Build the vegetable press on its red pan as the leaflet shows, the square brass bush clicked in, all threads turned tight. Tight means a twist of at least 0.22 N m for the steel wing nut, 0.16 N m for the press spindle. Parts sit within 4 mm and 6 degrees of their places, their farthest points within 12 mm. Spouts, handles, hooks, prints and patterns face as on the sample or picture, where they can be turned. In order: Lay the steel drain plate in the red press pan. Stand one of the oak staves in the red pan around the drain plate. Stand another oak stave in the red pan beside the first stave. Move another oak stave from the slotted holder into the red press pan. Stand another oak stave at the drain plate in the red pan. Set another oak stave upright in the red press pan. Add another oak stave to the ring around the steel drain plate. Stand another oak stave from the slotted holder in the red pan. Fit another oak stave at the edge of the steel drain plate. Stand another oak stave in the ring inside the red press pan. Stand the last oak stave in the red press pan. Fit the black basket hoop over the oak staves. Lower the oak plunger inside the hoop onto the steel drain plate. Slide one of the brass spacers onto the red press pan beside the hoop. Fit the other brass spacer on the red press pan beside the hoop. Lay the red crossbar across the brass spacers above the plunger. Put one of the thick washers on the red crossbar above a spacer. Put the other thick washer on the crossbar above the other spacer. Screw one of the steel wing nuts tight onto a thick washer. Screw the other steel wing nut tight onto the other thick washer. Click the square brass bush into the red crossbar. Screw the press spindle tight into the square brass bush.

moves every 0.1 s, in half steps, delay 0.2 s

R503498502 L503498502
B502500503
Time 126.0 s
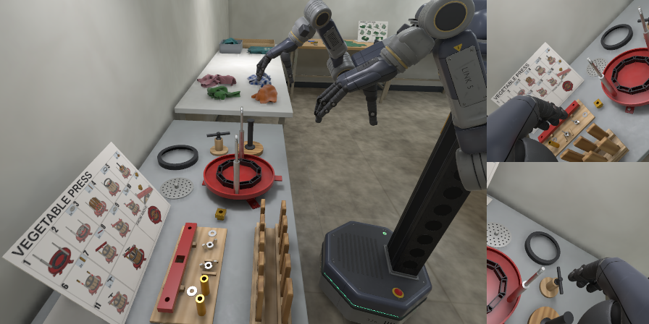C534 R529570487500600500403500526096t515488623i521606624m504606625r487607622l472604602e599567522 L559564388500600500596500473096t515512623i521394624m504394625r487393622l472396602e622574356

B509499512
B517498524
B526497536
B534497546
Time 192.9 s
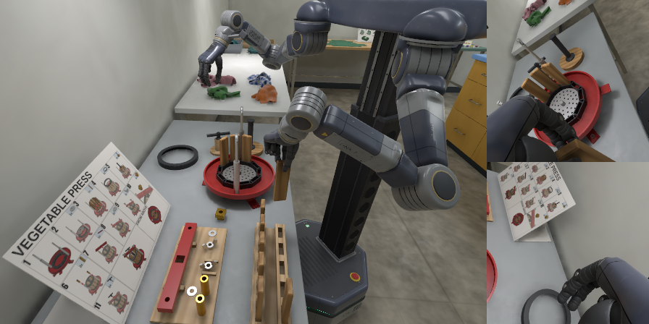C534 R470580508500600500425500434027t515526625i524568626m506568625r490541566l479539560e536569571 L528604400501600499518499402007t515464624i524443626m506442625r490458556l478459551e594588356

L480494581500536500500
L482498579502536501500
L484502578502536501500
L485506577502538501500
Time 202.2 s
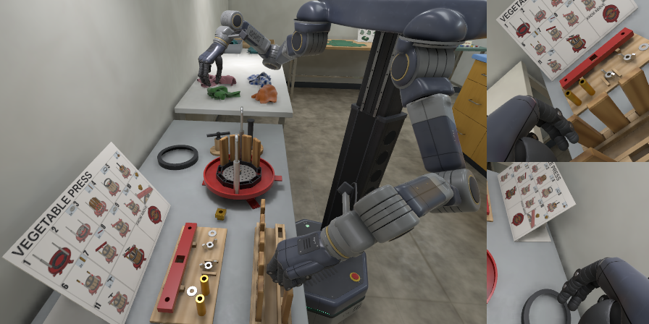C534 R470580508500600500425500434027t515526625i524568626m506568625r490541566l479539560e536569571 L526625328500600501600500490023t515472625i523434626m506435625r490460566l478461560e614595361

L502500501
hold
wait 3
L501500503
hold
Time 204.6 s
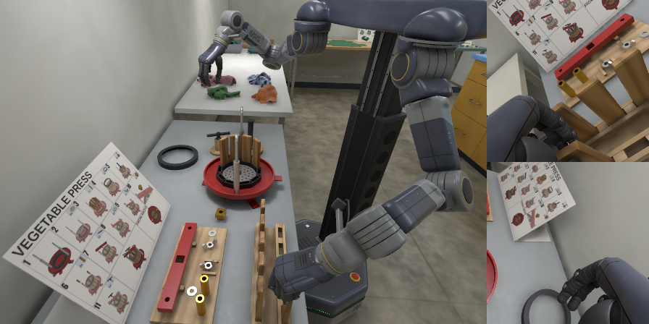C534 R470580508500600500425500434027t515526625i524568626m506568625r490541566l479539560e536569571 L526635328500600500600500492007t515465624i524444626m506443625r490460564l479460558e615598364

L502428504l500500498
L500412514r500500497l500500498
L497402529e497470469
L494404546t503479492r500499497l500499498e495470471
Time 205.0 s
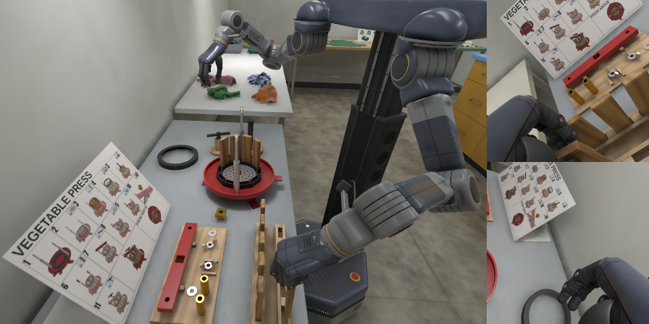C534 R470580508500600500425500434027t515526625i524568626m506568625r490541566l479539560e536569571 L526619329500600499600500492007t515465624i525445626m506443625r490460561l479460555e615594360

L491414561
L484428576
L477442586i497511495r500499498l500499498
L470456593
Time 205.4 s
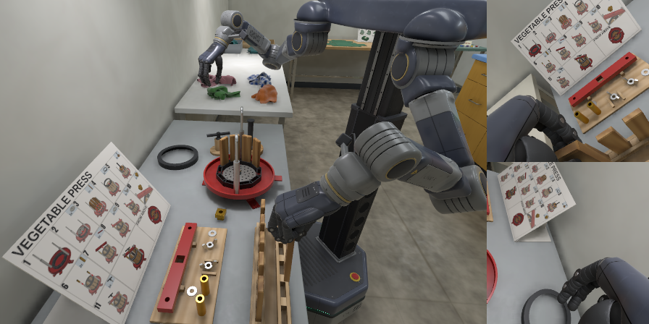C534 R470580508500600500425500434027t515526625i524568626m506568625r490541566l479539560e536569571 L524602339500600499600500492007t515465624i525445626m506443625r490459558l478459553e614589355

L464466594e460486488
L457474594t504479492r500499499
L449482591
L443490590
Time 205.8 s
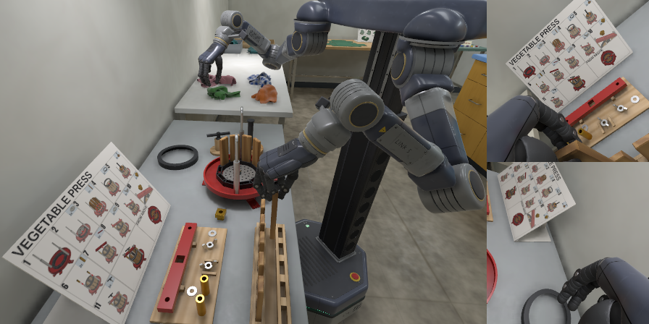C534 R470580508500600500425500434027t515526625i524568626m506568625r490541566l479539560e536569571 L517593359500600499600500492007t515465624i525444626m506443625r490458556l478458551e606587353

L439494589502498501500
L437500588e426482506
L437506585
L439512585500500500500
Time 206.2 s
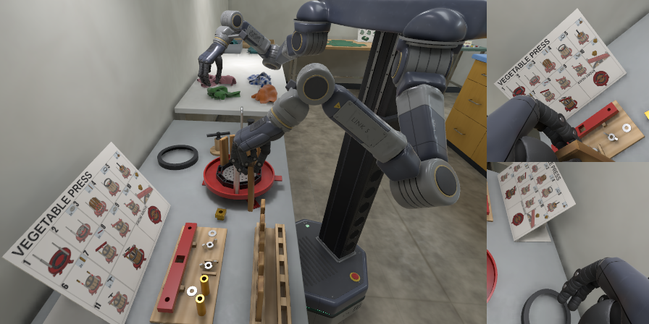C534 R470580508500600500425500434027t515526625i524568626m506568625r490541566l479539560e536569571 L503591379500600500600500493007t515465624i525444626m506443625r490458556l478458551e591584353

L444514588
L451518590
L456522593e438492536
L463524596e443492539
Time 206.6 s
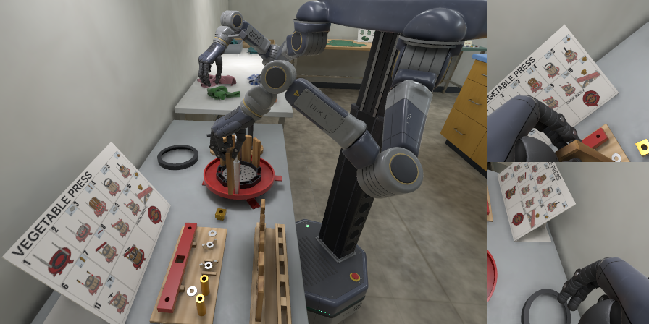C534 R470580508500600500425500434027t515526625i524568626m506568625r490541566l479539560e536569572 L490594398501600500600499493007t515465624i525444626m506443625r490458556l478458551e575581357

L469524597e446496546
L477526600e450502551
L483528599e453502553
L487530599e456502555
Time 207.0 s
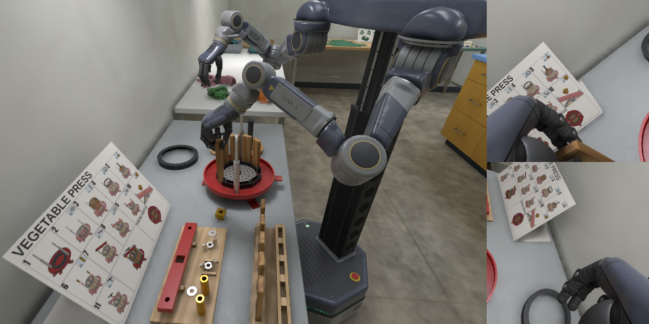C534 R470580508500600500425500434027t515526625i524568626m506568625r490541566l479539560e537569571 L481601422501600500600499493007t515465624i525444626m506443625r490458556l478458551e559580369

L492530600e460500557
L496528593e465500556
L499526585e471500555
L499524574e477500549
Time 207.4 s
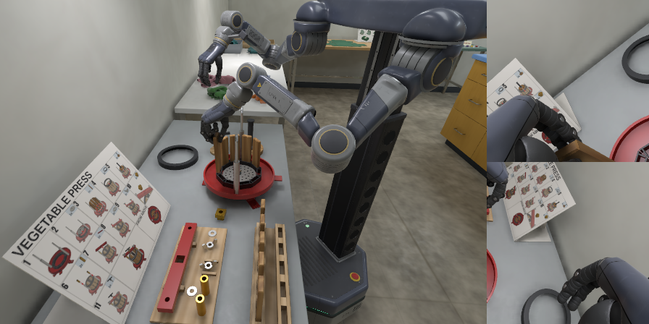C534 R470580508500600500425500434027t515526625i524568626m506568625r490541566l479539560e536569572 L478607441501600500600499493007t515465624i525444626m506443625r490458556l478458551e552580378

L501522563
L502520547t505479492i496512495r499499500
L503520531
L503518514
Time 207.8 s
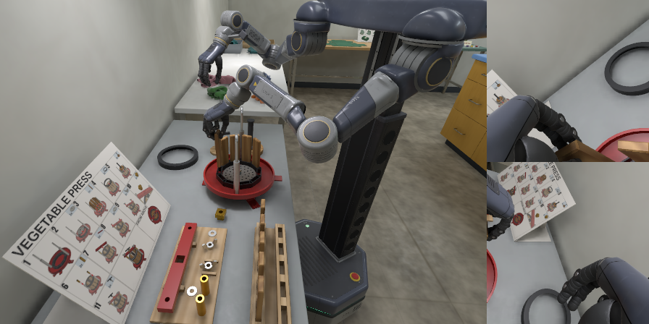C534 R470580508500600500425500434027t515526625i524568626m506568625r490541566l479539560e536569572 L478612457500600500600500493007t515465624i525444626m506443625r490458556l478458551e547580389

L504514505
L504508498
hold
hold
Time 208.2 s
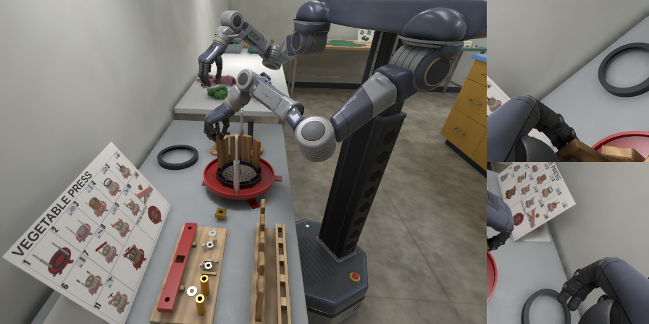C534 R470580508500600500425500434027t515526625i524568626m506568625r490541566l479539560e536569571 L478616460500600500600500493007t516465624i523443626m506443625r490457556l478458551e547581393

hold
hold
hold
L502498497t503480492
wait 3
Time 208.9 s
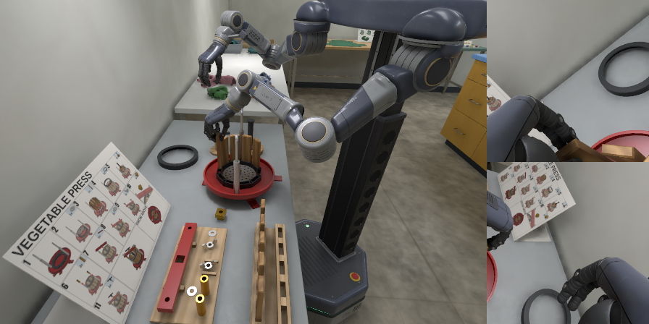C534 R470580508500600500425500434027t515526625i524568626m506568625r490541566l479539560e536569571 L478616459500600500600500493007t516465624i523443626m506443625r490457556l478458551e547581392

L503502499501500503500
L503506499502502504500
L503510499504504505500
L502510501
hold
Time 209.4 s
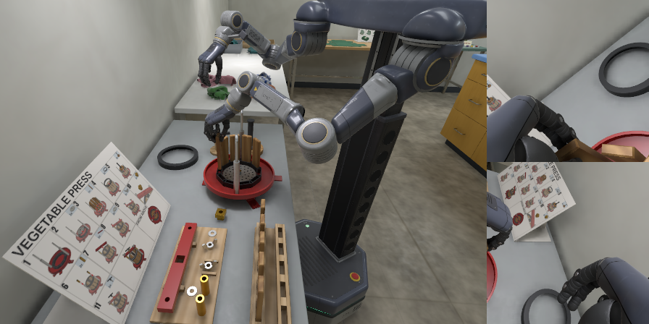C534 R470580508500600500425500434027t515526625i524568626m506568625r490541566l479539560e536569571 L478617459499600501600501492007t516465624i523443626m506443625r490457556l478458551e548582392

L503500499502500501500t502480493
hold
hold
L501500498
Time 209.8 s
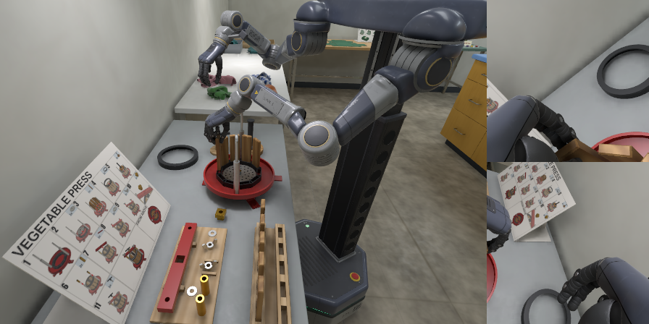C534 R470580508500600500425500434027t515526625i524568626m506568625r490541566l479539560e536569571 L478619460497600502600503491007t516465624i523443626m506443625r490457556l478458551e549583391

L501502498
L501504498
L501506498
L503510499
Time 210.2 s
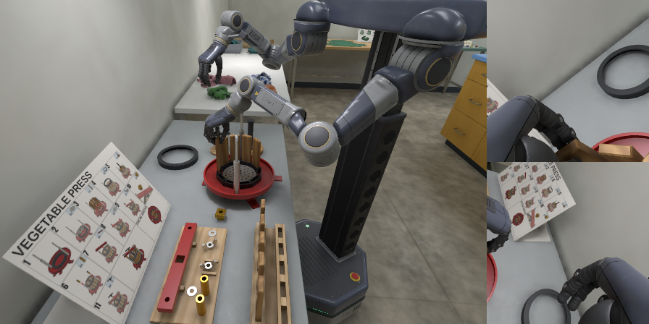C534 R470580508500600500425500434027t515526625i524568626m506568625r490541566l479539560e536569571 L477619460497600502600503491007t515465624i523444626m506443625r490457556l478458551e549584391

L503514499
L504516498
L506518499
L504518501499500502500
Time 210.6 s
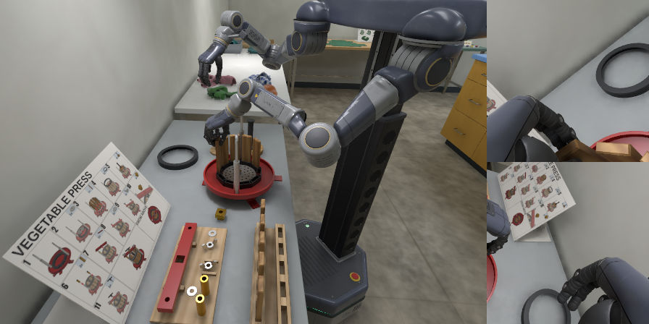C534 R470580508500600500425500434027t515526625i524568626m506568625r490541566l479539560e536569571 L477621460497600502600503491007t515465624i523444626m506443625r490457556l478458551e550585391

L503516499e501502498
L503510499e499498497
hold
hold
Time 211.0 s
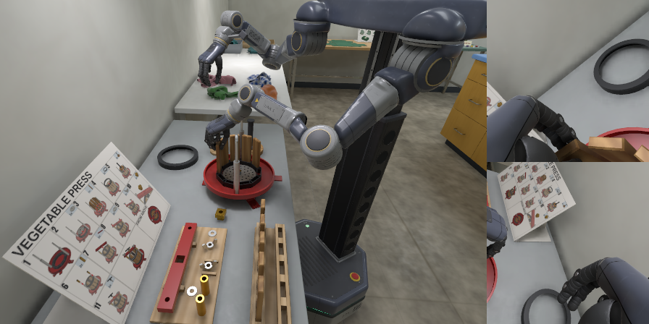C534 R470580508500600500425500434027t515526625i524568626m506568625r490541566l479539560e536569572 L478626460497600502600503491007t515465624i523444626m506443625r490457556l478458551e551586391

hold
Lt501489497i499506498m500504498
L503496499t500499500i500501500m500501500
Lt500501500i500498500m500498500
L503494499t500502500i500497500m500497500
Lt500503499i499496499m500496499
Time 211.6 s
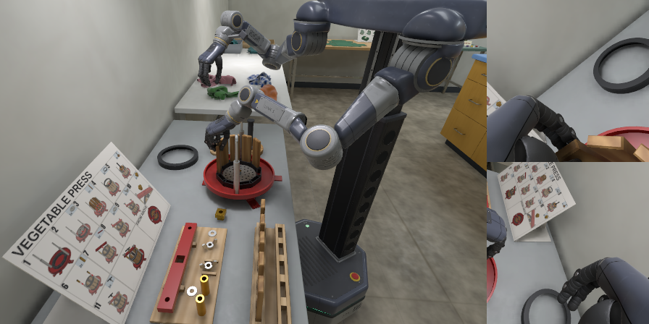C534 R470580508500600500425500434027t515526625i524568626m506568625r490541566l479539560e536569571 L477626460497600502600503491008t515466625i523443626m506443625r490457556l478458551e551586391

L503492499t500507500i500492500m500493500r500501502l500501501
L503480499t500505500r500500504l500500503
L504466498t500503500r500502506l500501503
L502464494i501499500r500501503l501502506
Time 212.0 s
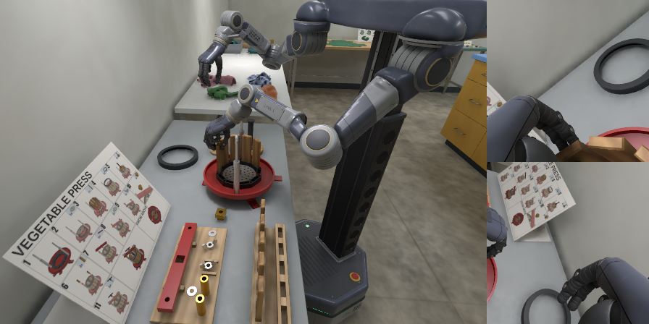C534 R470580508500600500425500434027t515526625i524568626m506568625r490541566l479539560e536569571 L478625460497600502600503491020t515471624i523437626m506437625r490458557l478459552e550585391

L501470484r501503504
L499478461r500502503l500500503
L496482437r500501503l500500502
L495482413500498500500r500500502e522496448
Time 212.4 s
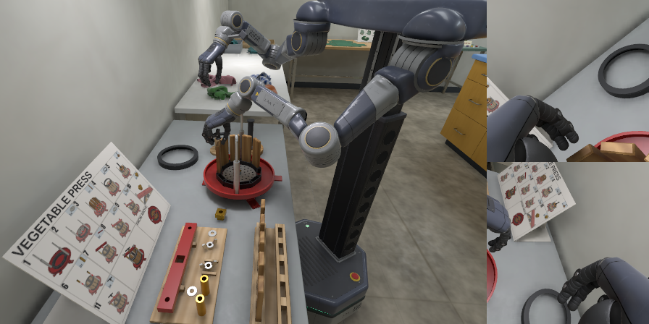C534 R470580508500600500425500434027t515526625i524568626m506568625r490541566l479539560e536569571 L477618458497600502600504491023t515472624i523434626m506434625r490459562l478461557e549584390

L498482398
L501482393r500499501l501500501
L507484395499500497500
L519488395e547502447
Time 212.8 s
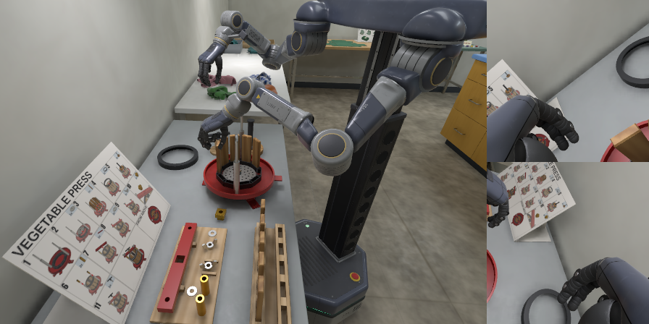C534 R470580508500600500425500434027t515526625i524568626m506568625r490541566l479539560e536569571 L476615441497600502600504492023t515473624i524434626m506434625r490461565l478461559e555584379

L531494398e557506446
L550504406498500499500e570516452
L567510417e580524462
L578518429499500497500
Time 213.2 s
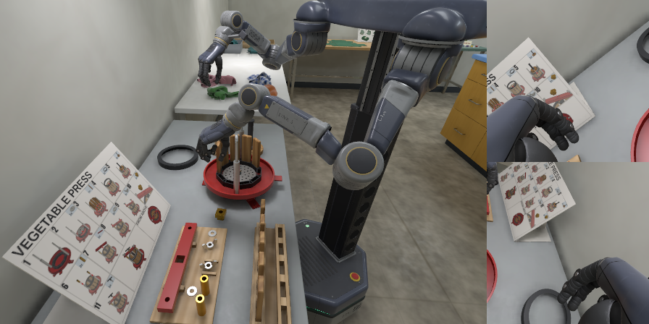C534 R470580508500600500425500434027t515526625i524568626m506568625r490541566l479539560e537569571 L479612418498600502600502492023t515473624i524434626m506434625r490460566l479461560e566585368

L584522438
L585526448
L579528454498500499500e593528501
L569526461e580518505
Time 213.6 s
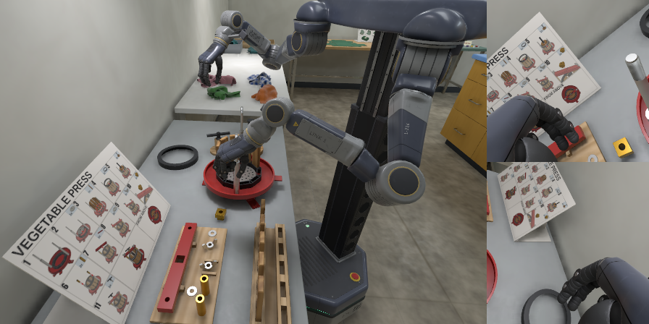C534 R470580508500600500425500434027t515526625i524568626m506568625r490541566l479539560e536569572 L495616402498600501600502492023t515473624i524434626m506434625r490460566l479461560e586592361

L560524468499500497500
L547522476
L537520481
L525518488
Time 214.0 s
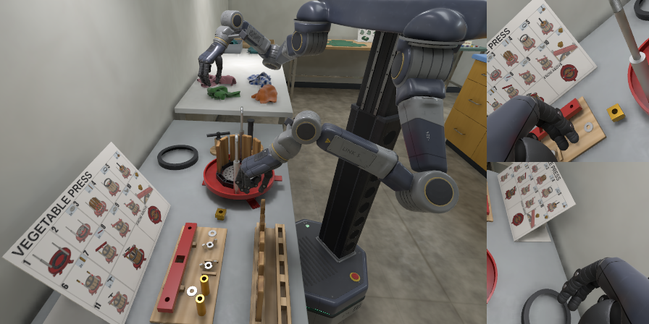C534 R470580508500600500425500434027t515526625i524568626m506568625r490541566l479539560e536569571 L510622393499600501600501492023t515473624i524434626m506434625r490460566l479461560e605598363

L516514494
L507508497498498499500
L503502499
L502500501500500500500
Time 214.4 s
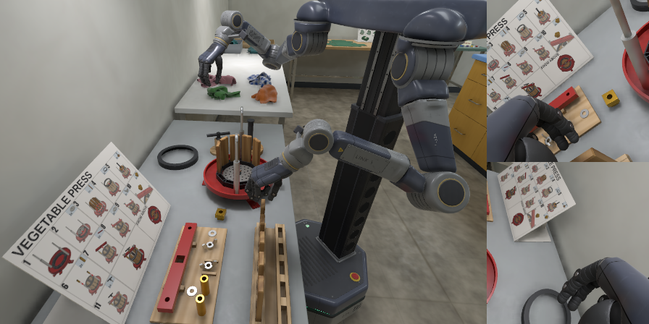C534 R470580508500600500425500434027t515526625i524568626m506568625r490541566l479539560e536569571 L516626390500600501600500492023t515473624i524434626m506434625r490460566l479461560e613600366

hold
L503502499
L503516499
L503532499
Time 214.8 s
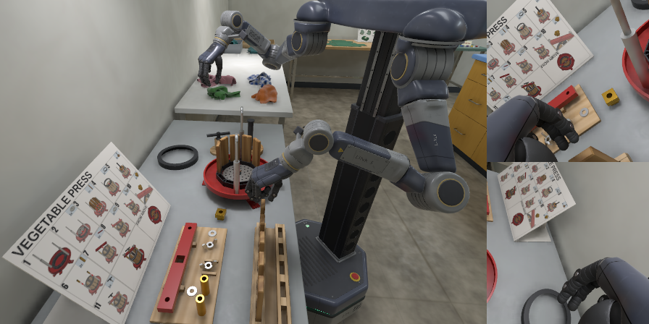C534 R470580508500600500425500434027t515526625i524568626m506568625r490541566l479539560e536569571 L516626390500600500600500492023t515473624i524434626m506434625r490460566l479461560e613600366

L503540499
L501536498t500496500i500506499m500505500
L500522500t500495500i500507499
L502508501m500506500
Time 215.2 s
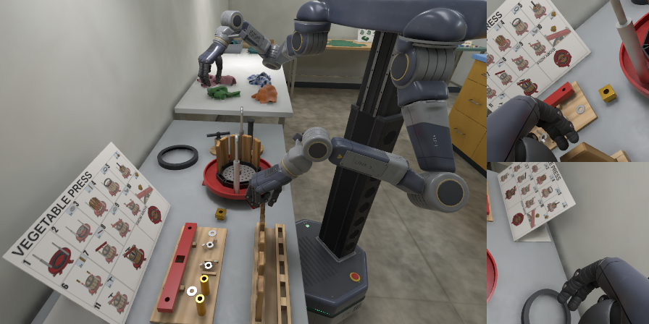C534 R470580508500600500425500434027t515526625i524568626m506568625r490541566l479539560e536569571 L516632390500600500600500492023t515473624i524434626m506434625r490460566l479461560e615602369

L503502499t500496500i500505500m500506500
L503502499t500496500i500504500m500506499
L503502499t500496500i500504500m500506499
L503502499t500499500i499500500m500501500
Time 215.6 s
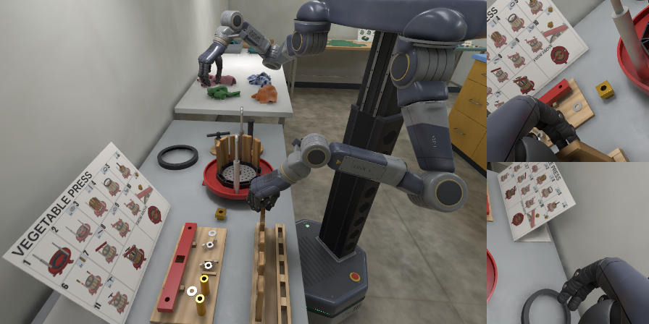C534 R470580508500600500425500434027t515526625i524568626m506568625r490541566l479539560e536569571 L516635390500600500600500492011t515467624i524442625m506442626r490460566l479461560e616602370

Lt501492497i499503499m500503498r500500499l500500499
L503496499t502484494i499506497m499506496r500500497l500500497
L502480501t502479492i499509496m499509495
L502464501t502481493r500500497
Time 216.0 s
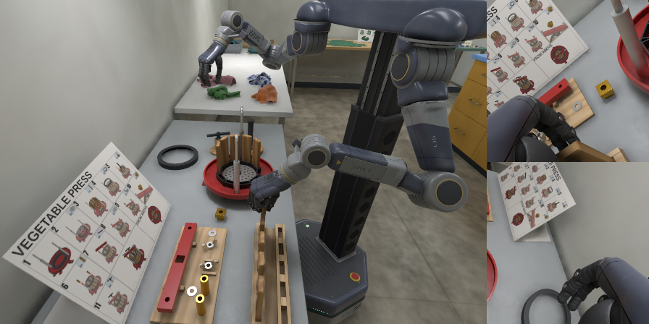C534 R470580508500600500425500434027t515526625i524568626m506568625r490541566l479539560e536569571 L516636390500600500600500492009t515467625i523443625m506443626r490460566l479461560e616602370

L502460501i498509497m500509496r500500497l501499498
L503462507l501499498
L505470522r500500497l501499498e483492489
L505476544r500500497l500500498
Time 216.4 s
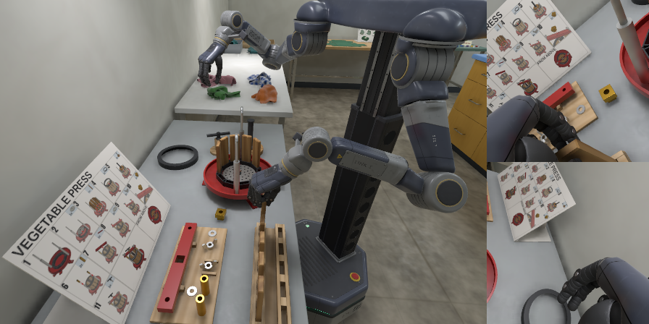C534 R470580508500600500425500434027t515526625i524568626m506568625r490541566l479539560e536569571 L516630390500600500600500492007t515465624i524443625m506444625r490460562l479460556e614601368

L506476567
L508472586r500499497l500500498
L507468595
L506468600
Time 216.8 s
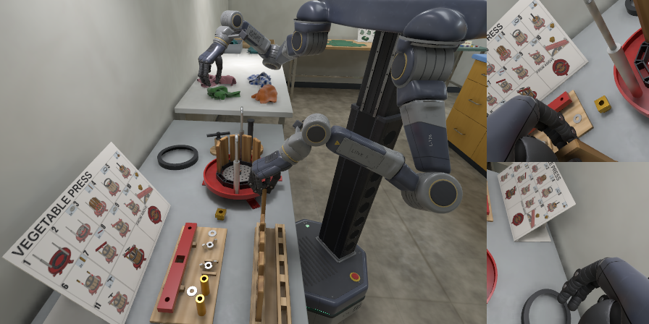C534 R470580508500600500425500434027t515526625i524568626m506568625r490541566l479539560e536569571 L517623402500600500600500492007t515465624i524443625m507443625r490460559l479460554e607602369

L503472600r499499499l500499498e419502518
L502476599e412496521
L502482599500498500500e411494530
L502488599r500498499e414492539
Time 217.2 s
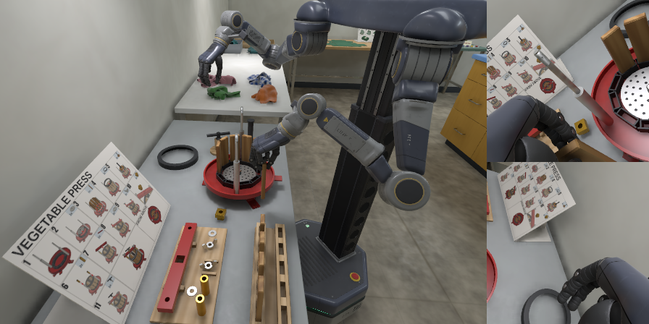C534 R470580508500600500425500434027t515526625i524568626m506568625r490541566l479539560e536569571 L517618421500600500600500493007t515465624i524443625m507443625r490459557l479459552e595603372

L503490593e424490543
L503492583e434488542
L503494572e445488540
L504496560e455488535
